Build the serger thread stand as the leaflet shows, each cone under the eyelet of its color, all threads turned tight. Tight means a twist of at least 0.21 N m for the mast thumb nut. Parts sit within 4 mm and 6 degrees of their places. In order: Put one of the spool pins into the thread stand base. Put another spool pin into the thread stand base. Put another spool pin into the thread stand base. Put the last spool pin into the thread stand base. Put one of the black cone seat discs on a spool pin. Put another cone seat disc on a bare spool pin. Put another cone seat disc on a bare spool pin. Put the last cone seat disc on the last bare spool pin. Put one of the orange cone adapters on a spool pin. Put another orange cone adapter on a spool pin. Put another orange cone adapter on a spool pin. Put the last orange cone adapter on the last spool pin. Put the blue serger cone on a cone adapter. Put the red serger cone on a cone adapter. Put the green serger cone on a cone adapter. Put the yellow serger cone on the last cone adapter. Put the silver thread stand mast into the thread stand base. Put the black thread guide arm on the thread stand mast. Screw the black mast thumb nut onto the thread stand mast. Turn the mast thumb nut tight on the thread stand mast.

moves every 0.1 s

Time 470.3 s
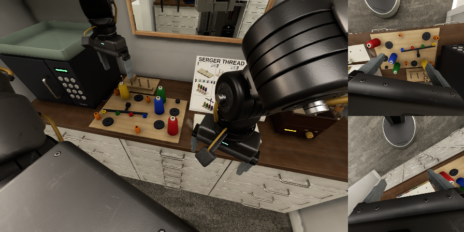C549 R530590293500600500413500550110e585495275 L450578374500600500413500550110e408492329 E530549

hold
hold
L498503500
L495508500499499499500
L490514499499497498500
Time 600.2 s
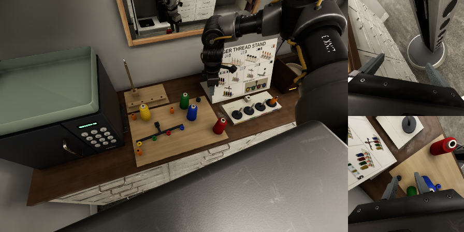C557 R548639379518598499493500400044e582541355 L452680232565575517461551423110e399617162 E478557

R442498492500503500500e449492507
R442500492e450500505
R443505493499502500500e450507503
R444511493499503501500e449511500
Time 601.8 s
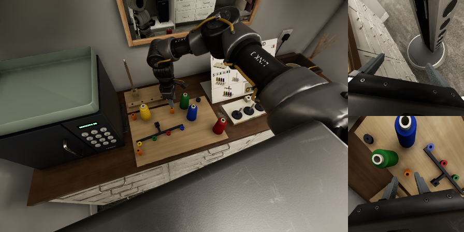C557 R502656373517598497485500401044e537556354 L452680232565575517461551423110e400617162 E478557

R496533499
R498535500
R499533500
R500527500
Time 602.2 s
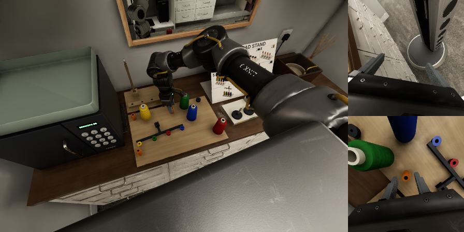C557 R501668373518598497484500401044e532566351 L452680232564575517461551423110e400617162 E478557

R500520500
R500515500
R500508500
hold
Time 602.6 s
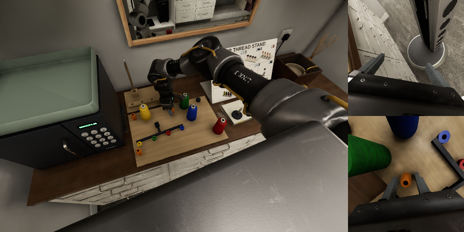C557 R501677373518598497484500401044e530572349 L452680232564575517461551423110e399617162 E478557

R500500500
R500500500500500501460
R500500500500500501460
R501500500500500500460
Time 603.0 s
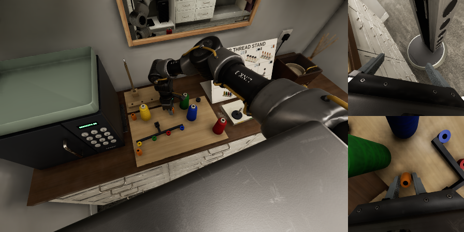C557 R500677373517599497484500401033e531571350 L452680232565575517461551423110e400617162 E478557

R501500500500500500467
hold
hold
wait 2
R500486500e503485504
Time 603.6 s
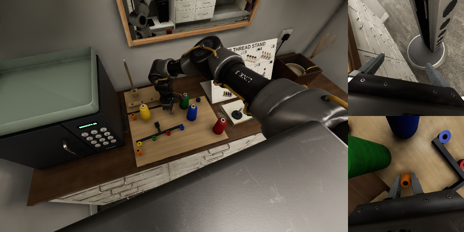C557 R501677373517599497484500401026e531571350 L452680232565575517461551423110e399617162 E478557

R501470500500501500500
R504454500
R508448499500501500500
R516446500500502499500
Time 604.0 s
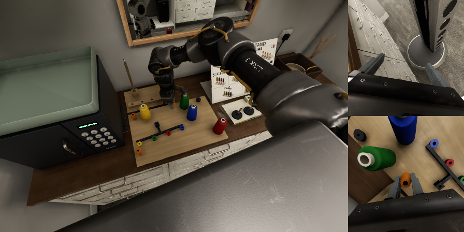C557 R502663373517599498483500401026e537559354 L452680232565575517461551423110e400617162 E478557

R525448501
R536457502499502500500
R545467503499503500500e546472505
R553480504499503500500e551480503
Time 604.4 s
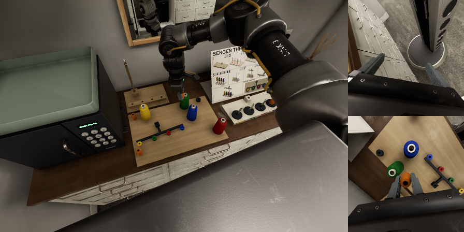C557 R515643374517599497480501402026e554545357 L452680232565574517461551423110e399617162 E478557

R557489505499503500500e550487500
R557497506499503500500
R557503506500503499500
R557504508500503499500
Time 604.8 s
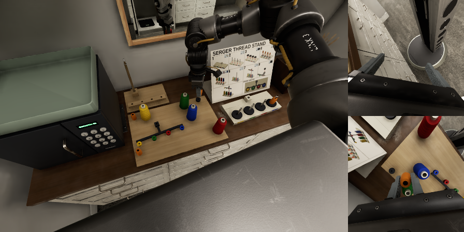C557 R538640376517599496476500403026e574542356 L451680232565575517461551423110e399617162 E478557

R557505510500503500500
R557504510500503500500
R558503509500503500500e540498488
R557504506500503500500
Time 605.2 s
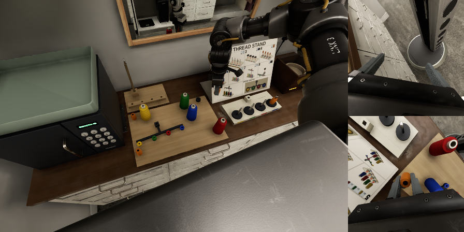C557 R562642380516599495472500404024e592542352 L451680232565575517461551423110e399617162 E478557

R556505504500503499500
R557506502501504499500
R557506501501504500500
R557507500500503500500
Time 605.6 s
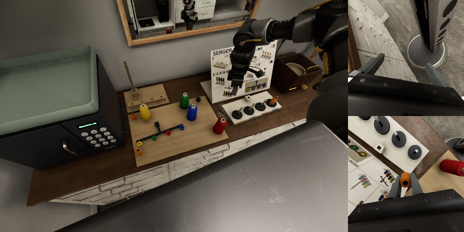C557 R582644381516598494467500405024e607544346 L452680232565575517461551423110e399617162 E478557

R557508499500503500500
R557508498500503499500
R557508498500503499500
R556509497500503500500e525512481 Le501500500
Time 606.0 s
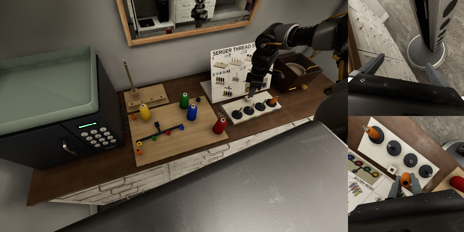C557 R606647380516598493463500407024e618547338 L451680232564575517461551423110e399617162 E478557

R555509496501503500500e524514481
R550508496501503500500
R539506497
R522503499500502499500
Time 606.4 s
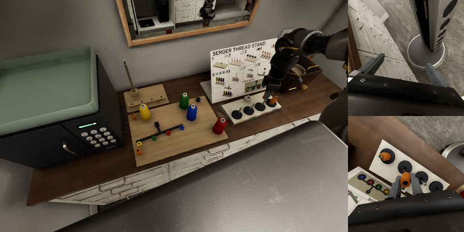C557 R628651379515599493460500409024e626551332 L451680232564575517461551423110e399617162 E478557

R507501500500501499500
hold
hold
hold
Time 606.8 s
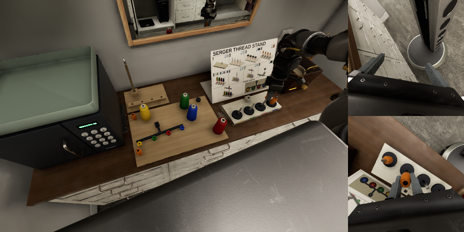C557 R631652379516598493459500409024e626551332 L452680232565575517461551423110e400617162 E478557

hold
hold
R500499500
hold
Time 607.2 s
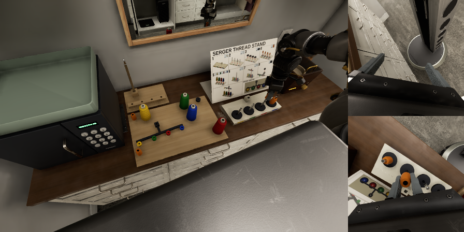C557 R630652379516598493459500409024e626551332 L451680232564575517461551423110e399617162 E478557

R501500499
R501500499
hold
hold
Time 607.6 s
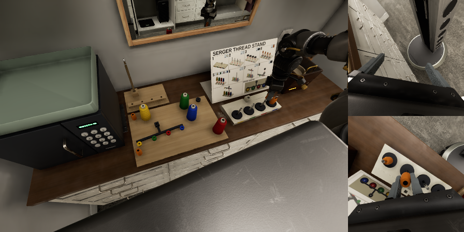C557 R631652379516598493459500409024e626551332 L451680232564575517461551423110e399617162 E478557

R499506500
R498513501
R498514501e497512502
R499512500e498509502
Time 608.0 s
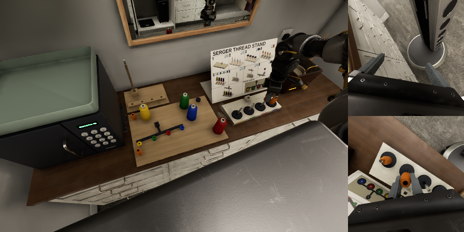C557 R630655379516598493459500409024e625554333 L452680232564575517461551423110e399617162 E478557

Re500505500
R500502500
hold
hold
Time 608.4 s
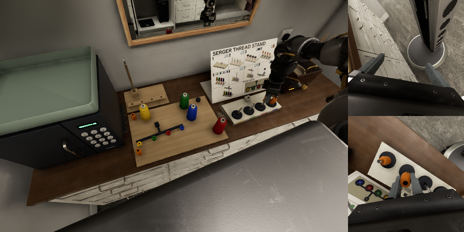C557 R630657379516598493459500409024e625555333 L451680232564575517461551423110e399617162 E478557

hold
hold
R500510500
R500520500
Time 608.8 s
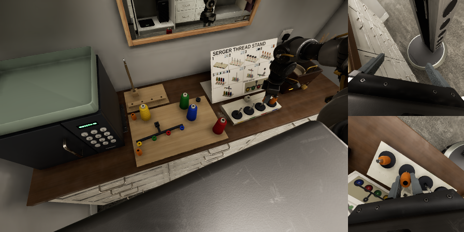C557 R630660379516598493459500409024e624556333 L451680232564575517461551423110e399617162 E478557

R500526499
R500526500
R500521500
R500514500
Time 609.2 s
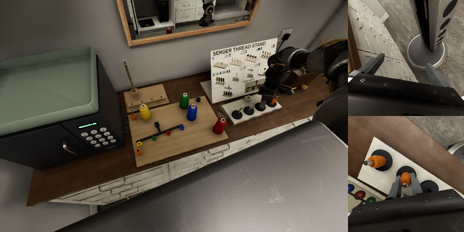C557 R630669379516598493459500409024e621562335 L451680232564575517461551423110e399617162 E478557

R500507500
hold
hold
hold
R500501500500500500513
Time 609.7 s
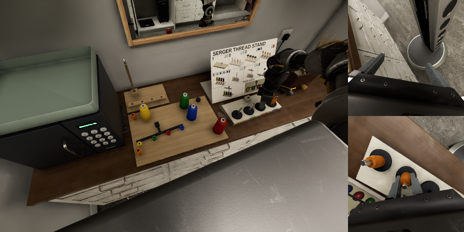C557 R630670379516598493459500409024e621563336 L452680232565575517461551423110e400617162 E478557

hold
hold
hold
hold
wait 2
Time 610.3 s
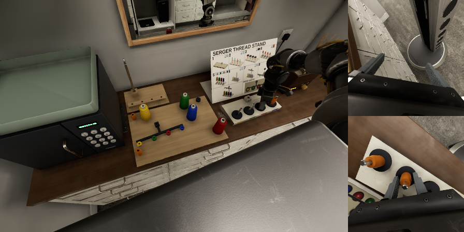C557 R630671379516598493459500409037e621563336 L451680232564575517461551423110e399617162 E478557

R500486500
R499472500
R492462500500498501500
R483461499500496501500
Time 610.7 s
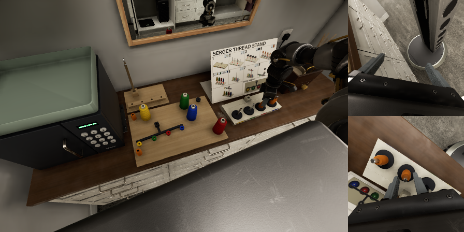C557 R630663379516599493459500409037e624558333 L451680232564575517461551423110e399617162 E478557

R468465498500494501500e506480496
R456472496500493501507e500481500
R449479493500491502500
R447483491500490502500
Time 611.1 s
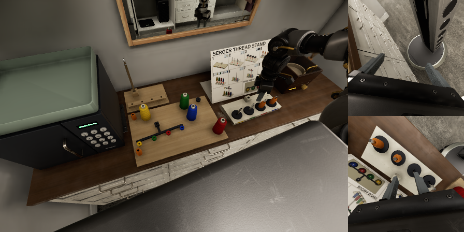C557 R613649377514599496469501405044e626551333 L451680232565575517461551423110e400617162 E478557

R445487488500490503500
R446489486500490503500
R445491484500489503500
R446493482500489502500
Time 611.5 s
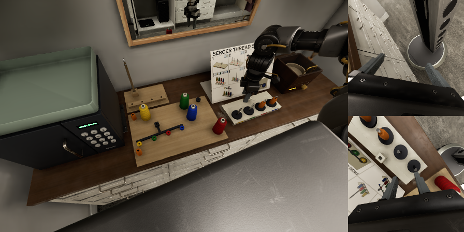C557 R591644372511599499484501401044e622549336 L451680232564575517461551423110e399617162 E478557

R446494481500489503500e481496514
R447496479500488503500e480495515
R448497477499488503500e477498516
R448498475499488503500e474500517
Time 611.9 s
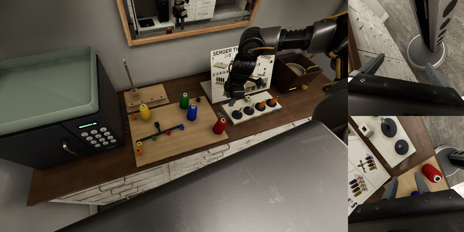C557 R570642363508600501500501400044e614547342 L452680232564575517461551423110e399617162 E478557

R448498475499487503500e470501518
R448499475499487503500e468500519
R448501474499487503500e464501519
R449502474499487504500e460503516
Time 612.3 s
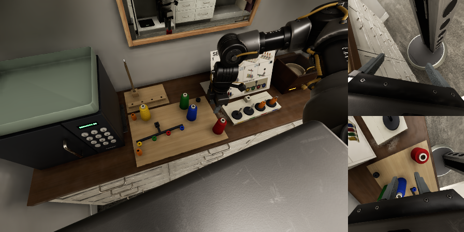C557 R548642353504600501518500402044e600548349 L451681232565575517461551423110e400617162 E478557

R449502474499486503500e458504517
R449503474499486503500e454505515
R448504474499485503500e450506513
R449505475498486503500e450507510
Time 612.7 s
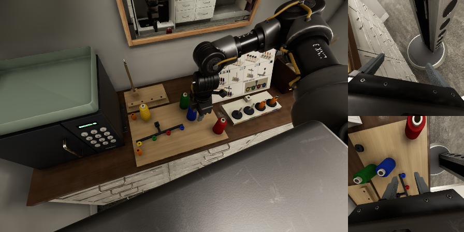C557 R530643344501600500535500406044e581550355 L451680232564575517461551423110e399617162 E478557

R449505475498485504500
R449506475498485504500
R449507475498485503500
R449509475498485503500
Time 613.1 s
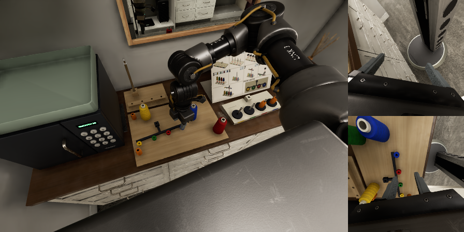C557 R506645332496600497556500417044e560553357 L451679232564575517461551423110e399617162 E478557

R449510475498484503500
R449511475498484503500e450511492
R450512476498484503500e450509489
R451514476497483503500
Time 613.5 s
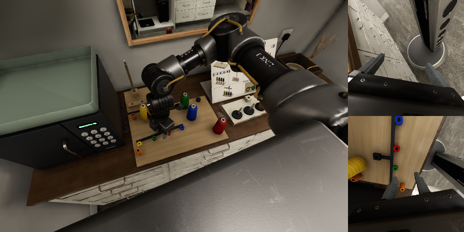C557 R486651322493600493573500432044e539559354 L452680232565575517461551423110e400617162 E478557

R452517476497483503500
R453519478497484503500
R460520481498486502500
R471518486498490502500
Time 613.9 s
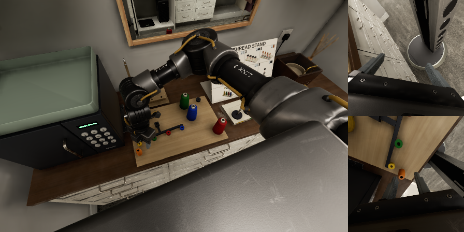C557 R467658313493599487587499451044e522566347 L452680232565575517461551423110e400617162 E478557

R484511492499494501500
R495504498
hold
R501500501
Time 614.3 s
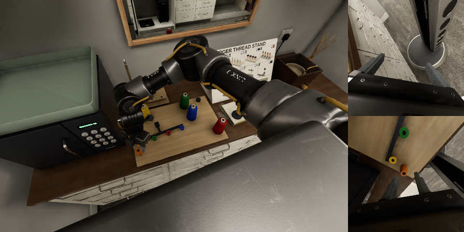C557 R463661311493599485589500455044e518568345 L452680232564575517461551423110e400617162 E478557

hold
hold
R496511498499498501500
R492523496499496501500
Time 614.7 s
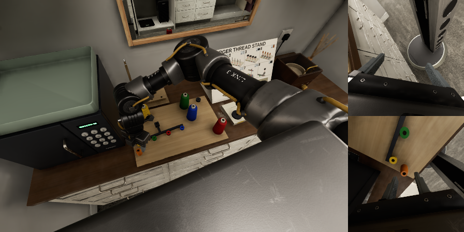C557 R462662311493599485590500456044e518569344 L452680232565575517461551423110e400617162 E478557

R494530497
R497529499
R500525500
R500518500e496509495
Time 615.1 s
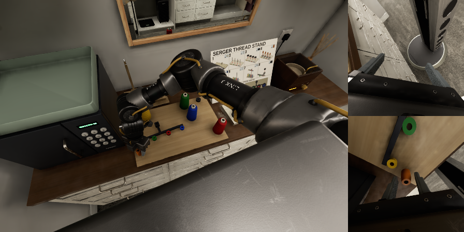C557 R461674310493598484591500458044e516577341 L452680232565575517461551423110e400617162 E478557

R500509500
hold
hold
R500500500500499500460
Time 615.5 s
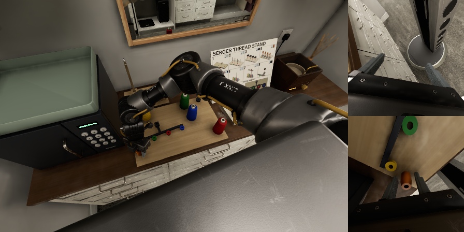C557 R460676310493599484591500458044e515578340 L452680232565575517461551423110e400617162 E478557

R501500500500499500460
R501500500500500500460
R500500500500500500467
R500500500
hold
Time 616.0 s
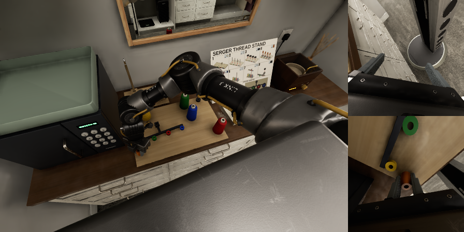C557 R460677310493599484591500459025e515578340 L452680232565575517461551423110e400617162 E478557

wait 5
R500499501
hold
hold
R500500500
hold
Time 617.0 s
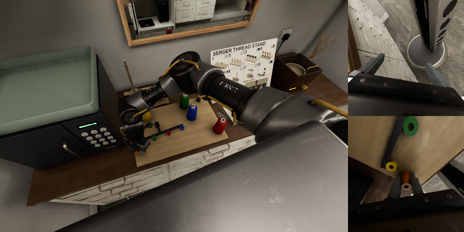C557 R460676310493599484591500459025e515577340 L452680232565575517461551423110e400617162 E478557

R502493500
R506480502
R516470508
R531467514500499500500
